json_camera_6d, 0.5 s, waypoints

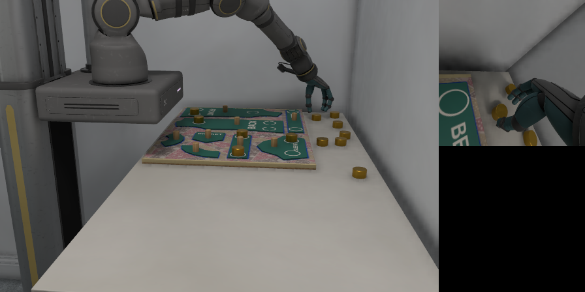R 307 -119 1425, 1 95 30, 92 -13 38, 40, tips 12 13 105, 18 65 106, 3 65 105. Base. Camera 365, 0 -95 -31
{"arm": {"position": [0.307, -0.119, 1.425], "rotation": [-0.403, -0.273, 0.873, 0.915, -0.127, 0.382], "gripper": 0.040, "thumb": [0.012, 0.013, 0.105], "index": [0.018, 0.065, 0.106], "middle": [0.003, 0.065, 0.105]}, "base": [0.000, 0.000, 0.000]}

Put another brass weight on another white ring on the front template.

{"arm": {"position": [0.307, -0.098, 1.432], "rotation": [-0.403, -0.273, 0.873, 0.915, -0.127, 0.382], "gripper": 0.026, "thumb": [0.012, 0.021, 0.105], "index": [0.018, 0.059, 0.106], "middle": [0.003, 0.060, 0.105]}, "base": [0.000, 0.000, 0.000]}
